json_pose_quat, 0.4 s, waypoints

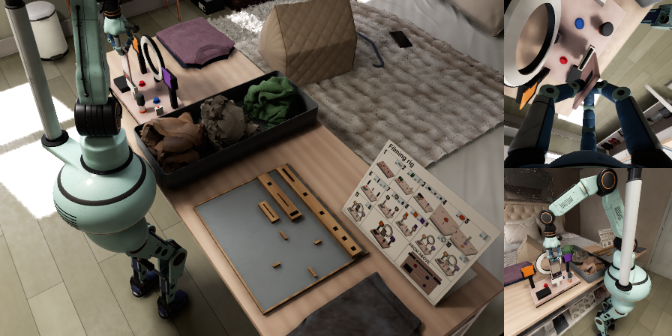R 337 318 1072, -1 0 -100, -96 29 1, 3, tips 0 -13 147, 6 5 145, -6 5 144. Base. Camera -570 -1036 2098, 53 42 -74, 62 -79 -1
{"arm": {"position": [0.337, 0.318, 1.072], "rotation": [0.005, 0.595, -0.803, 0.000], "gripper": 0.003, "thumb": [0.000, -0.013, 0.147], "index": [0.006, 0.005, 0.145], "middle": [-0.006, 0.005, 0.144]}, "base": [0.000, 0.000, 0.000]}

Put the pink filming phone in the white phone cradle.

{"arm": {"position": [0.337, 0.318, 1.063], "rotation": [0.003, 0.595, -0.804, -0.001], "gripper": 0.001, "thumb": [0.000, 0.003, 0.138], "index": [-0.011, -0.008, 0.132], "middle": [0.009, -0.005, 0.134]}}
